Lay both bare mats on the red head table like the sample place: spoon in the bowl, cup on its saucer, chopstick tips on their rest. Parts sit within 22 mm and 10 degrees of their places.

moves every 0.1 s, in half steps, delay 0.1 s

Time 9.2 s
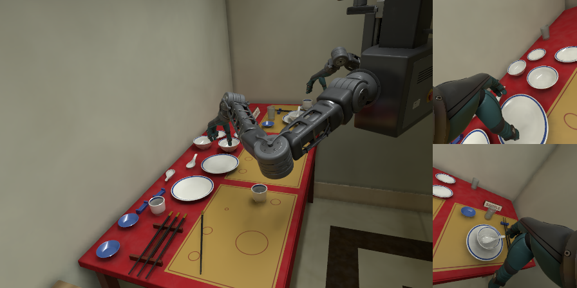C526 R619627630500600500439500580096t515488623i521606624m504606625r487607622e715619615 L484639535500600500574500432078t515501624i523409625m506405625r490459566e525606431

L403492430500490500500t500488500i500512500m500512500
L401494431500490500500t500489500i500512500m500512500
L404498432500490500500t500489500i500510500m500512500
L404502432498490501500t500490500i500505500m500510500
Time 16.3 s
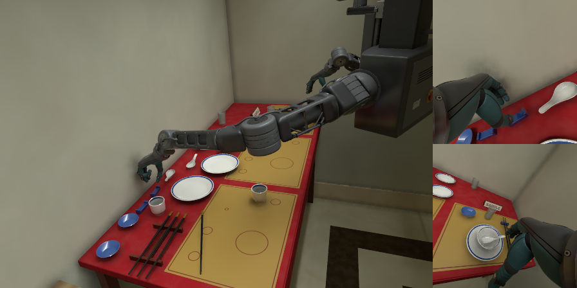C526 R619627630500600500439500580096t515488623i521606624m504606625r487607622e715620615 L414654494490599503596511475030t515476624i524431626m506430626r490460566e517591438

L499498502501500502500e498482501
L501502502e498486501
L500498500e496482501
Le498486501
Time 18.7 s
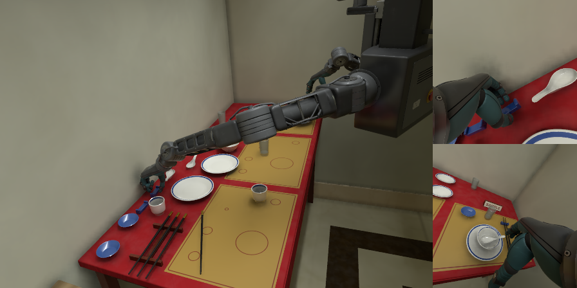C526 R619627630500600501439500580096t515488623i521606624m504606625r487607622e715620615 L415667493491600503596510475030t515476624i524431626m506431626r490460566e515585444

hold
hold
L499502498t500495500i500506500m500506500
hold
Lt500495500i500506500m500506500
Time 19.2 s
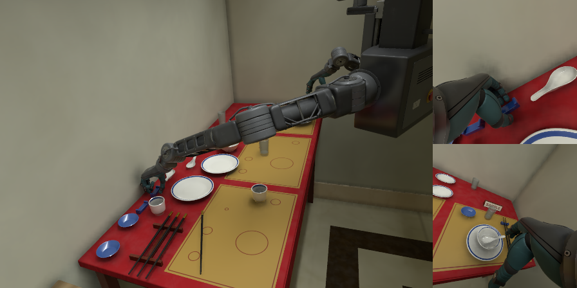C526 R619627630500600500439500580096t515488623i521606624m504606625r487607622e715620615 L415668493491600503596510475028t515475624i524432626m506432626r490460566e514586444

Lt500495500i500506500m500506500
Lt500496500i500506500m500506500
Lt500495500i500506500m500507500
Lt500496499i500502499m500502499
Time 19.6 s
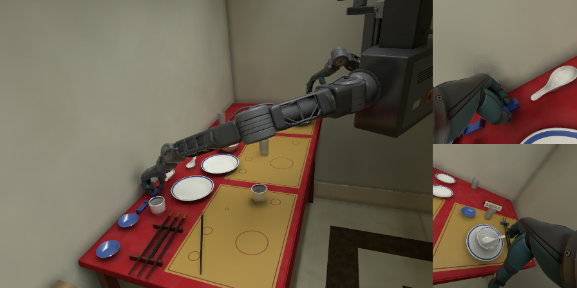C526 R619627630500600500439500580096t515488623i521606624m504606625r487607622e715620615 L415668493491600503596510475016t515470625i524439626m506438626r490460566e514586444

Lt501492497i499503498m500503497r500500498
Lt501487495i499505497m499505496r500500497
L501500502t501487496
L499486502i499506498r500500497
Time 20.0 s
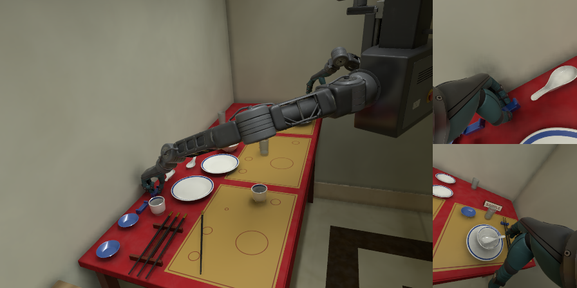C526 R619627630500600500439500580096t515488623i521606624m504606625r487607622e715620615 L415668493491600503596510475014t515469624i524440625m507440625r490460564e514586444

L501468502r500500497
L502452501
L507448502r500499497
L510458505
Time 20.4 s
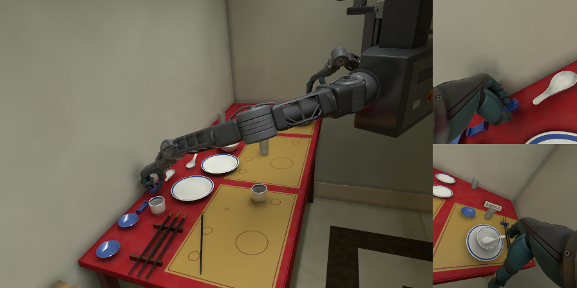C526 R619627630500600501439500580096t515488623i521606624m504606625r487607622e715620615 L415663493491599503596510475014t515469624i524440625m506440625r490460561e515584442

L513472509
Lr500499497
L503496503
hold
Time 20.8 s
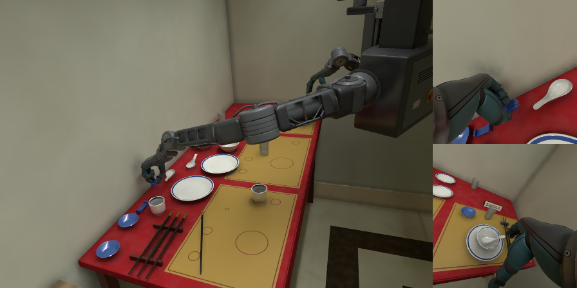C526 R619627630500600500439500580096t515488623i521606624m504606625r487607622e715620615 L417657495491600503596510475014t515469624i524440625m506440625r490458558e516583439

hold
L515498510
L533494522500502500500
L557490538
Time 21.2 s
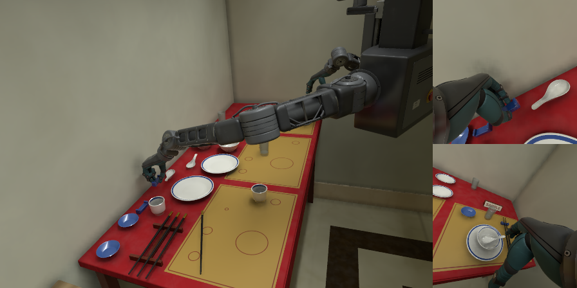C526 R619627630500600500439500580096t515488623i521606624m504606625r487607622e715620615 L419656496491600503596510475014t515469624i524440625m506440625r490458556e517583438

L575486551500502500500
L590484562500502500500
L596482566500504500500
L598484566
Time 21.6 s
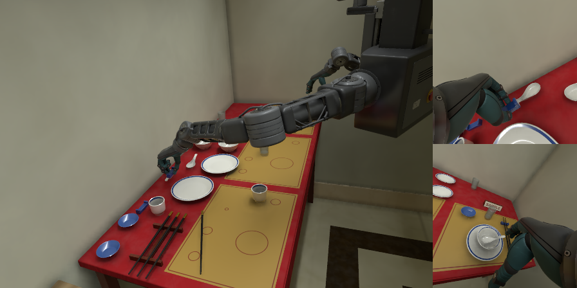C526 R619627630500600500439500580096t515488623i521606624m504606625r487607622e715620615 L432654505490599503596510474014t515469624i524440625m506440625r490458556e519583433

L598486566500504500500
L598488568
L598492568499504498500
L596494568
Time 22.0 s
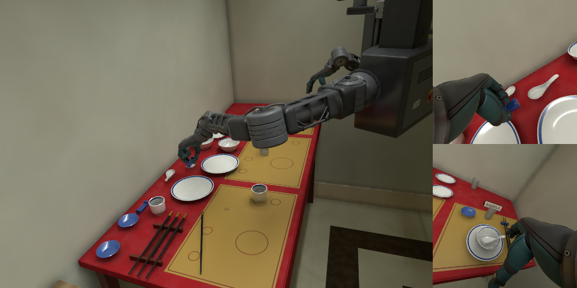C526 R619627630500600500439500580096t515488623i521606624m504606625r487607622e715620615 L454650520490599504595511471014t515469624i524440625m506440625r490458556e521583431

L596498568499504498500
Re500500500 L598500568e482492532
L598500568500504500500
L596498566
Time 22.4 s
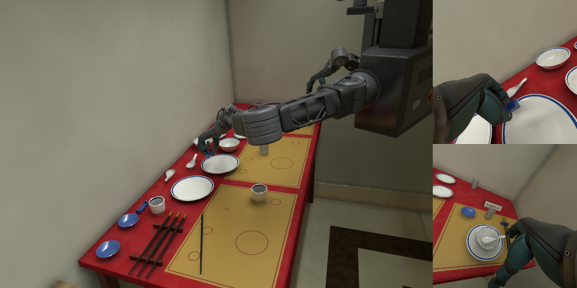C526 R619627630500600501439500580096t515488623i521606624m504606625r487607622e715620615 L474650533491600504595510469014t515469624i524440625m506440625r490458556e518582436

L598502566499504498500
L598500568
L598500568500504500500e473494572
L598502568e476492584
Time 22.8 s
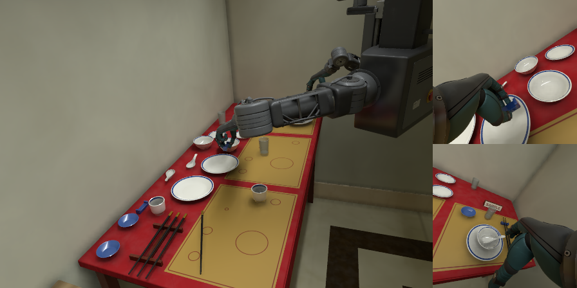C526 R619627630500600501439500580096t515488623i521606624m504606625r487607622e715620615 L493650547491600504594510467014t515469624i524440625m506440625r490458556e513581446

L598500568500504500500e480494591
L598504566e482500599
L596510566499504498500e492502602
L591520563e497508605
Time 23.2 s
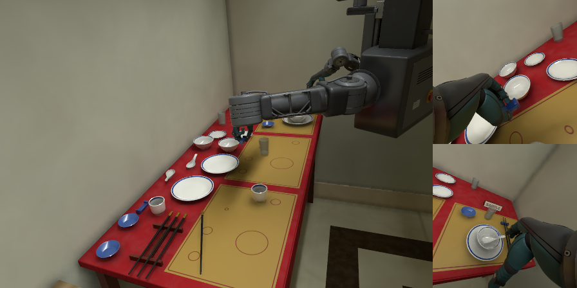C526 R619627630500600501439500580096t515488623i521606624m504606625r487607622e715620615 L513651560491600505593510465014t515469624i524440625m506440625r490458556e509581464

L585532559e502514601
L572544548500502500500
L557550538
L531556520500502500500
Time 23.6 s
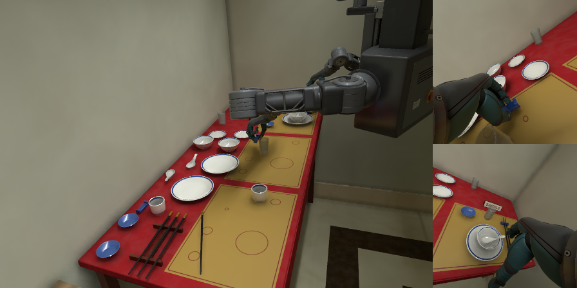C526 R619627631500600501439500580096t515488623i521606624m504606625r487607622e715620615 L529658571492600504593509464014t515469624i524440625m506440625r490458556e510583484

L513554509
L500542500
L500524500
L500510500
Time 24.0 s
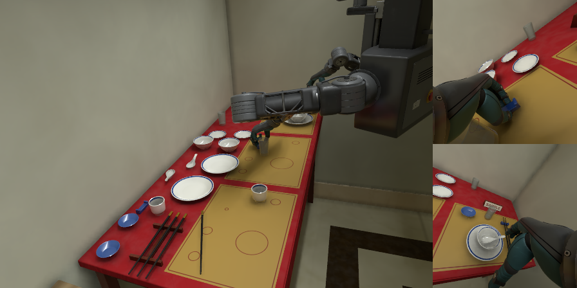C526 R619627630500600501439500580096t515488623i521606624m504606625r487607622e715620615 L532667573492600504592509463014t515469624i524440625m506440625r490458556e511589491

L500504500
hold
hold
hold
L500498500498500501500t500494498i499503499m500502499
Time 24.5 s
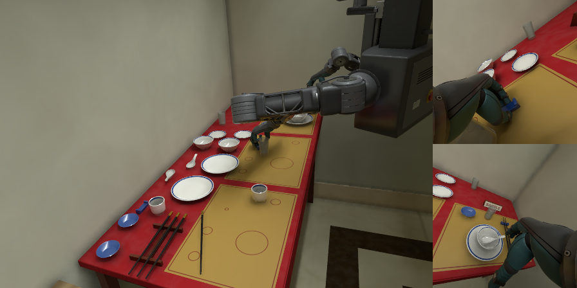C526 R619627630500600500439500580096t515488623i521606624m504606625r487607622e715620615 L532668573492600504592509463014t515469624i524440625m506440625r490458556e511590491

Lt501500500i500501500m500501500
Lt500502500i500498500m500498500
L500494500502500499500t500504500i500496500m500496500
L500482500t500506500i500492500m500492500r500501502e496484495
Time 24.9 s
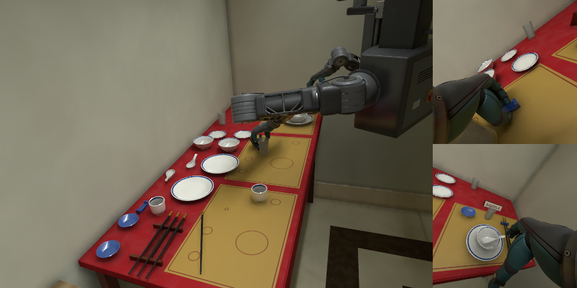C526 R619627630500600501439500580096t515488623i521606624m504606625r487607622e715620615 L532668573492600504592509463017t515471624i524439625m506439625r490458556e511590491

L498466501t500504500r500501505
L495452505499498498500t500502500i500496500r500501505
L491442511499494496500r500501506
L475448530495486491500r500501505
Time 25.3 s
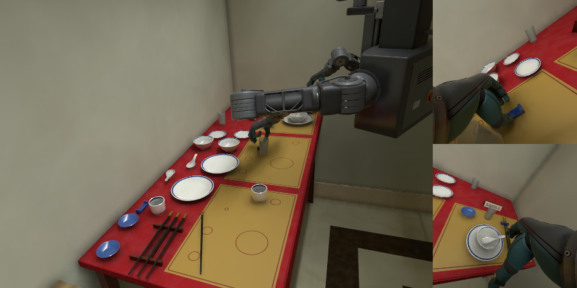C526 R619627630500600500439500580096t515488623i521606624m504606625r487607622e715620615 L531662573492600504593509463029t515475624i524432625m506432625r490459560e511586490

L459458547493478483500e506482527
L447472561493474477500r500500502e509486537
L442480567495472474500r500500501e510490543
Re500502500 L442492567495470474500
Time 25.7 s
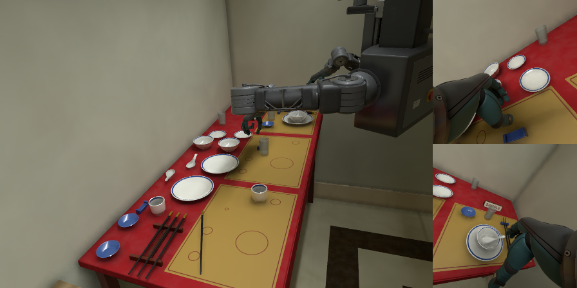C526 R619627631500600501439500580096t515488623i521606624m504606625r487607622e715619615 L523653583504600500597496478029t515475624i524432625m506431625r490460565e512583494

L442494567497470474500
L442500565499470475500
L441512563499470475500
L448508557502472479500
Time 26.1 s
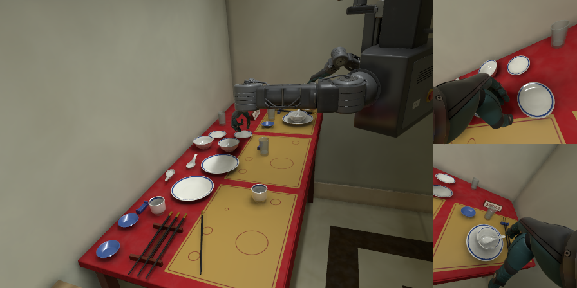C526 R619627631500600501439500580096t515488623i521606624m504606625r487607622e715619615 L512652596522598500598478499029t515475624i524432625m506431625r490460566e515583505

L454508549503476480500
L466506535502484487500
L479504521502490491500
L491502511
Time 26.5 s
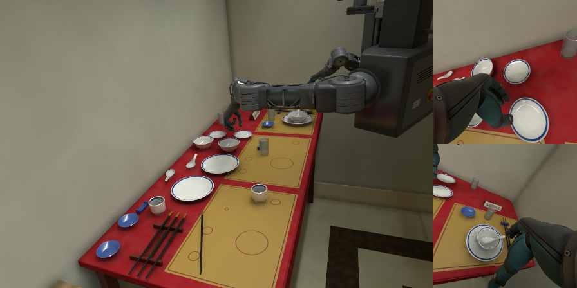C526 R619627631500600501439500580096t515488623i521606624m504606625r487607622e715619615 L504654605534594505593466513029t515475624i524432625m506431625r490460566e521587515

L497502503500498500500
hold
L500500500
hold
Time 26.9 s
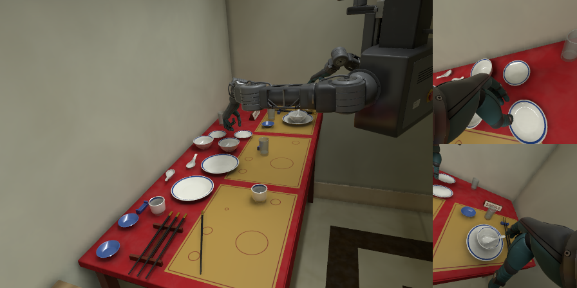C526 R619627630500600501439500580096t515488623i521606624m504606625r487607622e715619615 L504654606534594506593465514029t515475624i524432625m506431625r490460566e522587516

L497506503t500496500i500505500m500505500
L493516506
L491532511t500496500
L487548514i500501500
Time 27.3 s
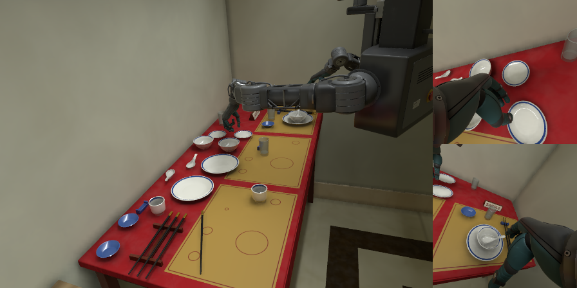C526 R619627630500600500439500580096t515488623i521606624m504606625r487607622e715619615 L503656606534594506593465514021t515472624i524436625m506436626r490460566e522588517

L491554513t501493498i500503499m500503498r500500498
L496550507t500499500i500501500m500501500r500500501
L503536503t500496499i500503499m500503499r500500499
L504522501t500494499i499504499m500504499r500500497
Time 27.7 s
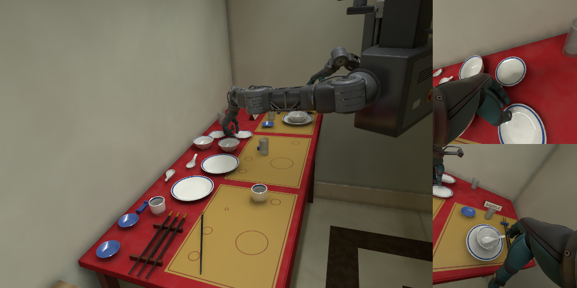C526 R619627630500600501439500580096t515488623i521606624m504606625r487607622e715619615 L501666608534594505593465514015t516468623i524438625m506438625r490460565e526593521

L506508500t500502501i500498501m500499501r500500501
Li500497501m500497501r500500502
hold
hold
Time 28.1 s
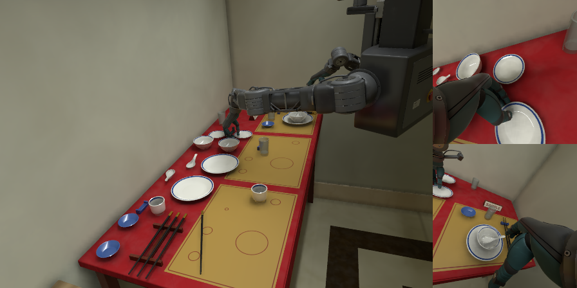C526 R619627630500600501439500580096t515488623i521606624m504606625r487607622e715619615 L502668609534594506593465514016t515469624i523438625m506437625r490460566e526594521

Lt500495500i500504500m500505500
L500502500
Lt500494500i500504500m500505500
L502504501t500495500i500505500m500505500
Lt500496500m500505500
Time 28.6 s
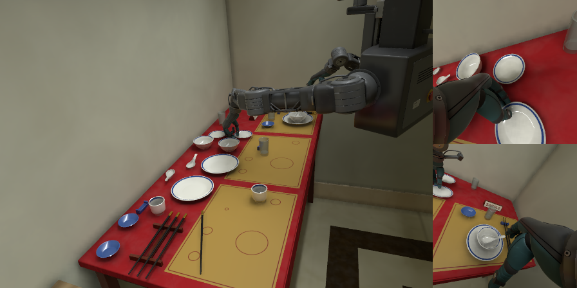C526 R619627630500600500439500580096t515488623i521606624m504606625r487607622e715619615 L502668608534594506593465514008t515465624i523442625m506442625r490460566e526594521

Lt500495500i500505500m500505500
L500504500t500499500i501500500m500501500
L500502500t501486494i499506497m500506496r500500499
L500494500502500493500t503472486i497512494m499512492r500500497
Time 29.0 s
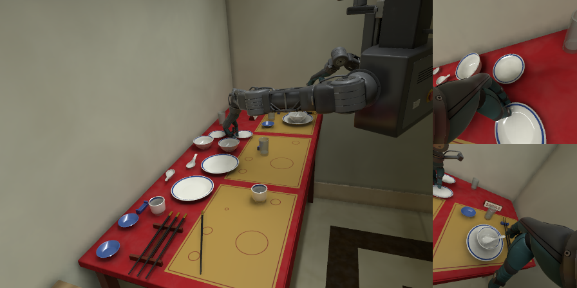C526 R619627630500600501439500580096t515488623i521606624m504606625r487607622e715619615 L502668609534594506593465514002t515463625i524446626m506445626r490460566e527594522

L500480500502500487500t505463480i496517492m499517490
L496460499504500478500t505467481r500500497
L496444499504500472500t505468482r500500497
L499442498503502474500m500514492
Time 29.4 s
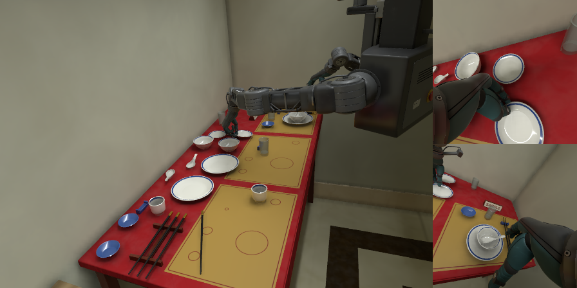C526 R619627630500600500439500580096t515488623i521606624m504606625r487607622e715619615 L503666609540592507591460513000t515459623i524447625m505447624r490460563e526594521

L510448497502508479500r500500497e493478496
L529464492501518487500
L544478487500530494500t505467481i495514493r500499497
L558488485499536498500
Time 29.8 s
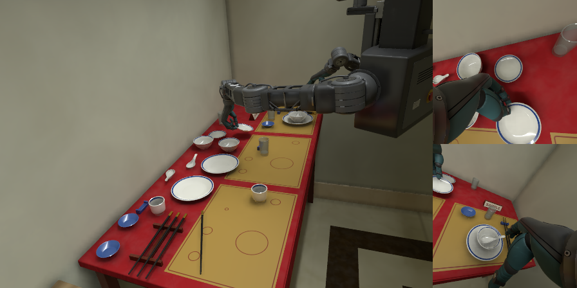C526 R619627631500600501439500580096t515488623i521606624m504606625r487607622e715620615 L505654608555583506583445508000t516459624i525448624m506448624r490460560e524590519

L565492486499540498500
L566492485499540498500r500499498
L566492485499542498500
L566494483500542500500
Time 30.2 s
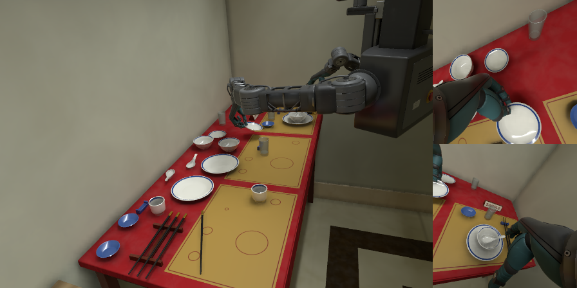C526 R619627630500600500439500580096t515488623i521606624m504606625r487607622e715620615 L517652605555583491582444486000t516459623i525448624m506448624r490459557e521590515

L566496485500542500500e494492493
L566498485500540500500
L566496485499540498500
L566498483499540498500
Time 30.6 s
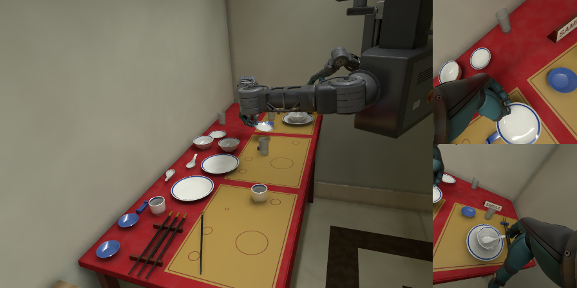C526 R619627630500600500439500580096t515488623i521606624m504606625r487607622e715620615 L531651601550583476575444463000t516459623i525448624m506448624r490458556e520589513

L566500485499542498500
L568502485500542500500
L568502485500542500500i494515492r500499500
L568504483499540498500
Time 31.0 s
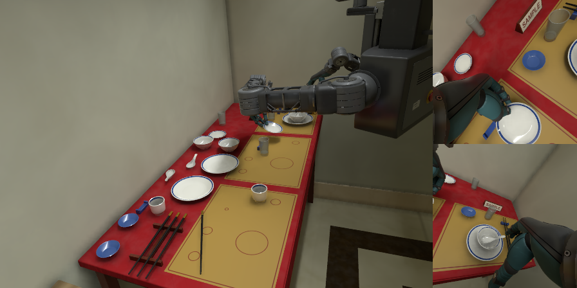C526 R619627630500600500439500580096t515488623i521606624m504606625r487607622e715620615 L544651597542583463561444444000t516459623i525448624m506448624r490458556e520589512

L568508483499540498500
L568510483499540498500e508500512
L568512483500540500500t505465481i492512494m499513493
L568512485500540500500
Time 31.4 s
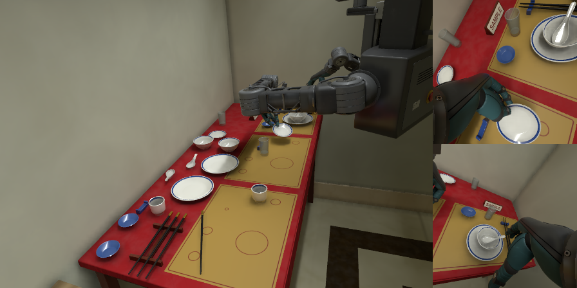C526 R619627630500600500439500580096t515488623i521606624m504606625r487607622e715620615 L555652594532583454545444431000t516460624i527450623m506448624r490457556e521590514

L568516483500540500500
L562514484500536500500
L552514487499532498500t506467481i503518492m503509495
L537510491498522499500
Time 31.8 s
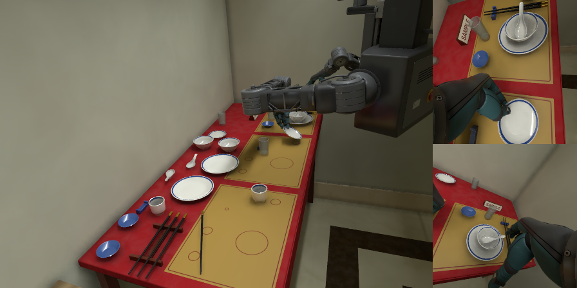C526 R619627630500600500439500580096t515488623i521606624m504606625r487607622e715619615 L568655590517583447524444421000t515459623i516446624m502451622r490457556e523592517

L523506493500514500500t504467481i501519491m503508495
L512502497500506500500
hold
Lt499467481m497509495
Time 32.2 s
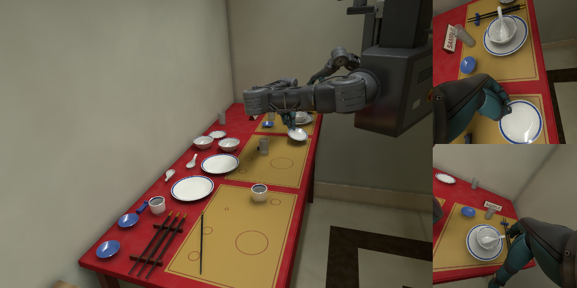C526 R619627630500600501439500580096t515488623i521606624m504606625r487607622e715619615 L575657588509583445512444418000t519459623i524447625m508449624r490457556e524593519

L498500501500500500500
L500500500
L498504501502500501500
L496510499509500502500
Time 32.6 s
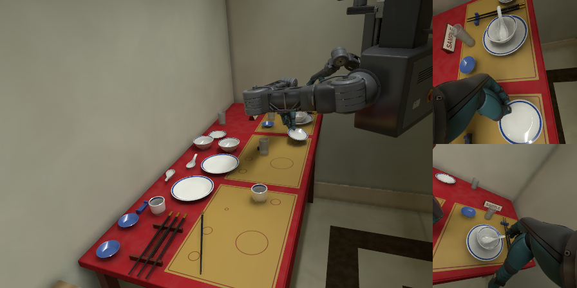C526 R619627630500600501439500580096t515488623i521606624m504606625r487607622e715619615 L575657588510583445512444418000t518458623i523446625m506449624r490457556e524593519

L491524498517500501500
L488536495524500504500
L488542495526500503500
L494538493524500504500t499468482e485512469
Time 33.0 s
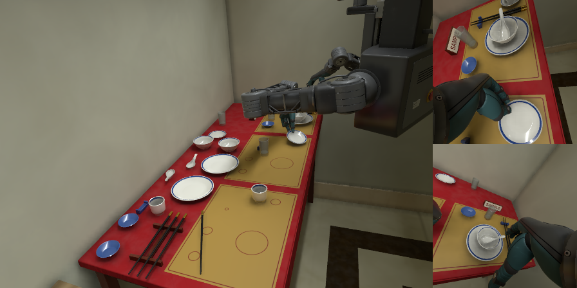C526 R619627630500600500439500580096t515488623i521606624m504606625r487607622e715619615 L574661588508588453513453413000t518458623i523446625m506449624r490457556e522595515

L499528496517500501500
L499518498511500501500t499469483m499512494
L500510500506500500500
hold
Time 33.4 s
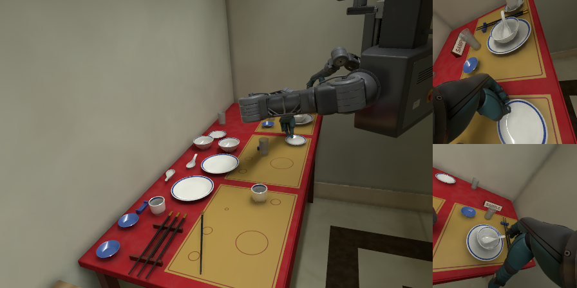C526 R619627630500600500439500580096t515488623i521606624m504606625r487607622e715620615 L573667588507593465514464408000t518457623i524445625m507447625r490457556e520597510

hold
Lt498471484i495520490m496513492
hold
Lt498477489i496515493m496511494
L499502498501500502500t499492497i498505498m499503498
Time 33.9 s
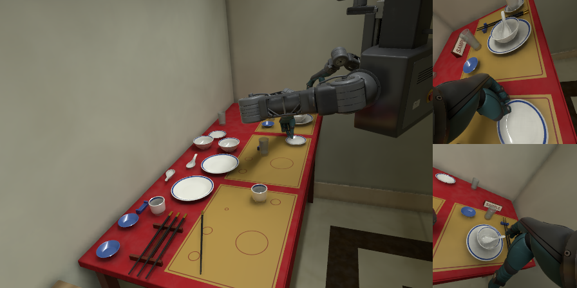C526 R619627630500600501439500580096t515488623i521606624m504606625r487607622e715620615 L573668588507594466514465407000t518457623i525446625m509447625r490457556e520597510

L499502498501502504500t500501500i499499500m501499500
L500500500501502502500t500503500i500497500m502497500
L500500500499500498500t499505500i500495500m501496500
Lt498511501i500491500m501490499r500502504
